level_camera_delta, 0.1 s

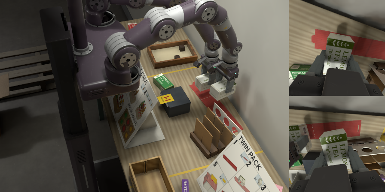R 352 1120 1176, -1 100 -1, 52 0 -85, 57. L 307 1203 1316, 1 100 0, 42 -1 -91, 57. Base. Camera 1316, 0 71 70, 100 0 0

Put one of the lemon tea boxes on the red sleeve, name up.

R508526512501512499497 L500500500500500500497
